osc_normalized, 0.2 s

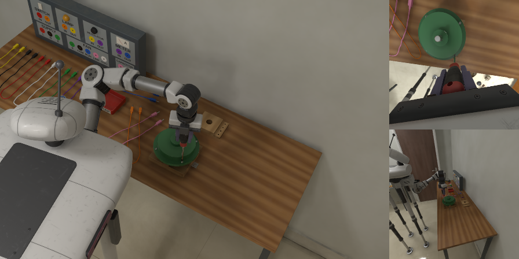R 537 -261 223, -1 0 -100, 21 -98 0, 33. Base. Camera -461 -525 1569, 61 14 -78, 32 -94 8

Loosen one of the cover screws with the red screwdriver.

[0.007, -0.002, 0.002, -0.002, 0.001, -0.707, 1.00, 0.000, 0.000, 0.000]
